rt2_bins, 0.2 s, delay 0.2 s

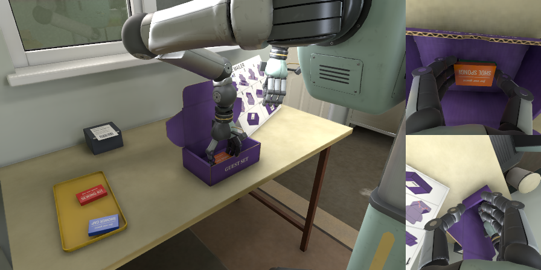R 385 -121 204, 0 18 -98, -86 51 9, 30, tips 0 -25 145, 23 23 147, 0 23 146, -23 23 147. L 406 80 33, 1 1 -100, 0 100 1, 75, tips 0 49 145, 23 -39 147, 0 -43 147, -23 -43 147. Base. Camera -186 631 544, 70 -55 -46, -62 -78 -2

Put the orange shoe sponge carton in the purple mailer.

0 128 128 128 128 128 128 195 128 128 128 128 128 128 128 128 128 128 128 128 128 128 128 128 128 128 81 128 132 128 128 122 128 128 123 128 128 122 128 128 128 128
